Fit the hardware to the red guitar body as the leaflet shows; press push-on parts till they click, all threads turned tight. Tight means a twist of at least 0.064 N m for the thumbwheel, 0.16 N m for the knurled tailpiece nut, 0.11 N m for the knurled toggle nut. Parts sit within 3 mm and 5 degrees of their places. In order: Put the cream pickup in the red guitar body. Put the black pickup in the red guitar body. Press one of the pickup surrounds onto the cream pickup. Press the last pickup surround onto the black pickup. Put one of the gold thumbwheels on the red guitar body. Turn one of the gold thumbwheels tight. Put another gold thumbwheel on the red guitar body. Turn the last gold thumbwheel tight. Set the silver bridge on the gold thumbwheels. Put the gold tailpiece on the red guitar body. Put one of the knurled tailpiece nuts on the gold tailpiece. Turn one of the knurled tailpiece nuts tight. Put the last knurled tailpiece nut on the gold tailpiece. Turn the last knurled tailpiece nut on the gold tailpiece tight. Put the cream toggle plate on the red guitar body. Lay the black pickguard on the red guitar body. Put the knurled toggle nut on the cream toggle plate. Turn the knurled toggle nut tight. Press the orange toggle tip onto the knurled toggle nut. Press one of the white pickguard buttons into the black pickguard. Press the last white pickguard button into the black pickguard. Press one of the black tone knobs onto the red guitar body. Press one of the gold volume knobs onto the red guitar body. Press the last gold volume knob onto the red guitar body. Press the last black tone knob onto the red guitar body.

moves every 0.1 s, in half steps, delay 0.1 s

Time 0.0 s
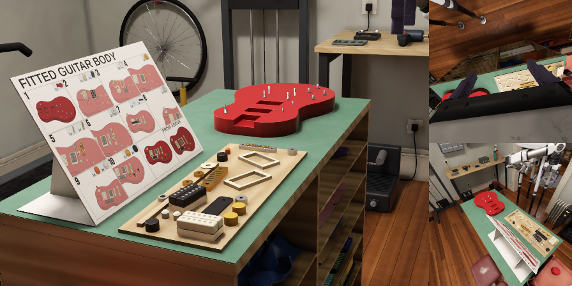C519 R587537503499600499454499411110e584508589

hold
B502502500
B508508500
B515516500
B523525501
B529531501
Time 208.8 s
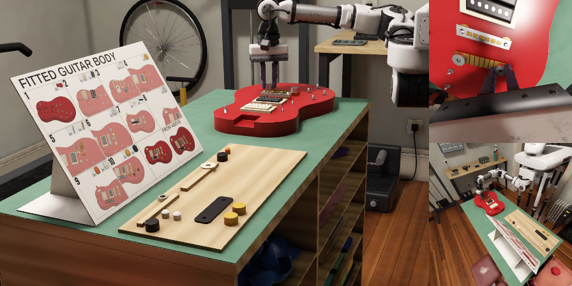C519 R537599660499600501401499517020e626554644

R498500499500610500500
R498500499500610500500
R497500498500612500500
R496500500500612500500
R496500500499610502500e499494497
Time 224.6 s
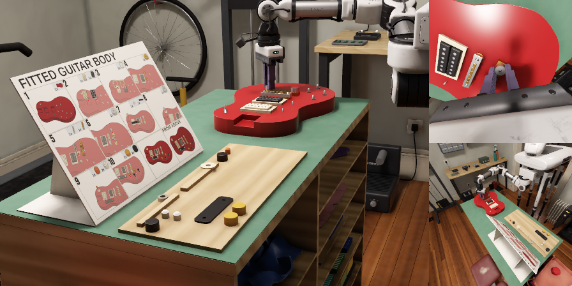C519 R537599659500600501482499598020e626546641

R495500501502612501500
R496500502502610501500e498496499
R496500502502610501500e501506503
R496500502502612501500
R496500502502612501500e499504502
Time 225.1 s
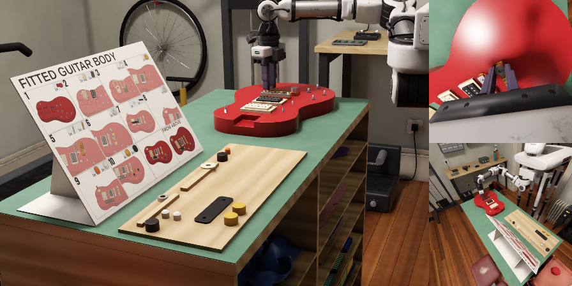C519 R537599659500600500580500559020e626546641

R496500502502612501500
R498500503502612501500e498496499
R498500503502612501500e499506502
R498500503502612501500
R498500503500612500500e499504502
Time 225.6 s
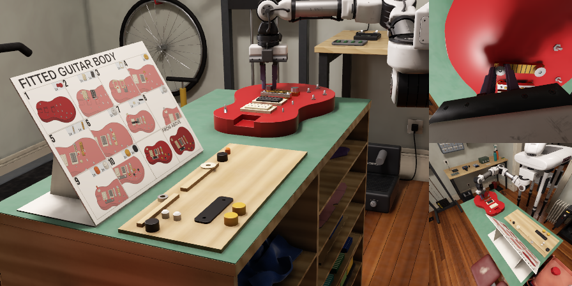C519 R537599659499600500593501462020e626546641

R498500503500612500500e501506503
R500500504500608500500
R501500503500588500500
R501500503500562500510
R501500503500534500508
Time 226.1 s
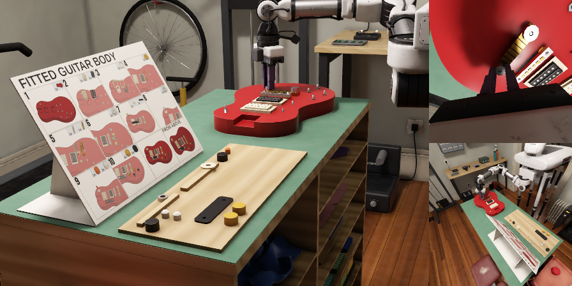C519 R537599659499600501533501405020e626544641

hold
hold
hold
hold
hold
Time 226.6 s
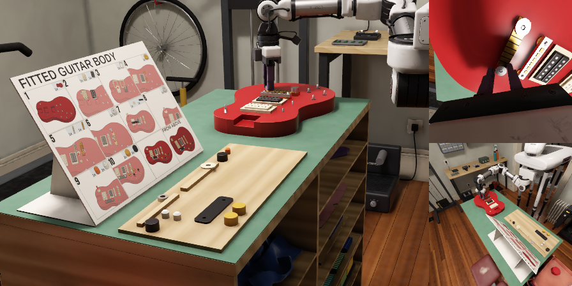C519 R537599659499600501518501402028e626543640

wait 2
R500500500500458500500e500518507
R500500500500416500500
R498502499500400500500
R498500499503398499500
R500500500500398500500
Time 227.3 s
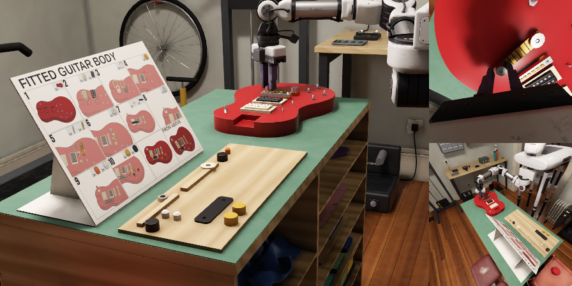C519 R537600659499600501568501427028e626549642

R500500500500398500500
R500500500500398500500
R498500499500398500500
R500500500500398500500
R500500500500398500500e499524506
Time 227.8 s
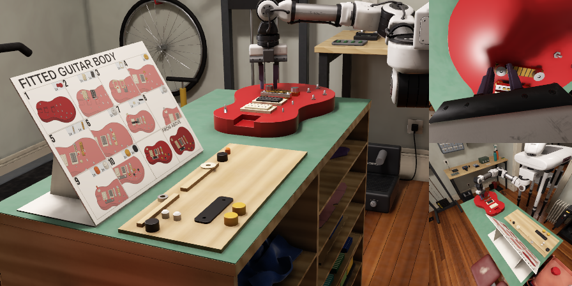C519 R537599659499600500600501502028e625553644

R500500500502398501500
R500500500500398500500
R500500500500398500500
R500502500500398500500e501492498
R500502500500398500500
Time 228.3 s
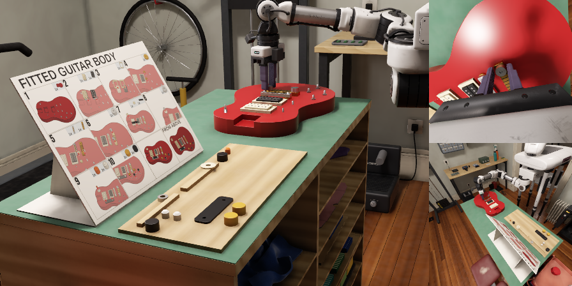C519 R537599659499600500557500582028e625559645

R502498501502398501500
R500500500500398500500
R500500500501398498500e499488497
R500500500500398500500
R501498498500402500500
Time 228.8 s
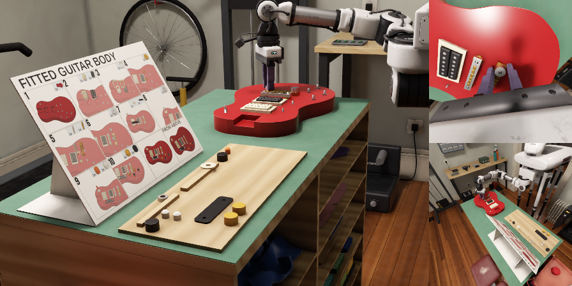C519 R537600659500600501468499595028e625558645

R500502500500418500500
R500502500500440500500
R500500500500466500500
hold
hold
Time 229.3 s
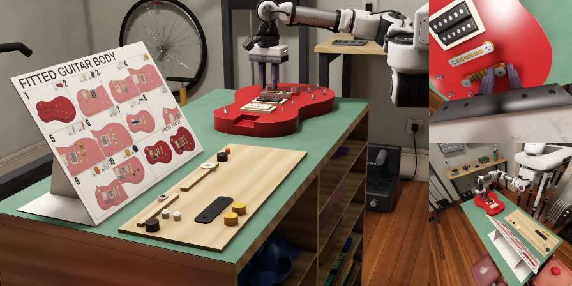C519 R537599659499600501417499556028e625560645

R500500500500502500485
hold
hold
hold
hold
hold
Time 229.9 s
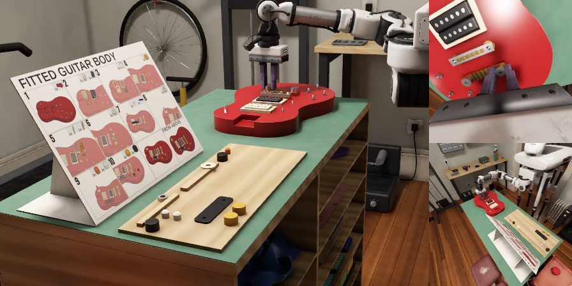C519 R537599659499600501417499556021e625560645

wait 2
R497500501500542500490
R497500501500586500500
R499500502500606500500
R499500502500608500500
R499500502500608500500
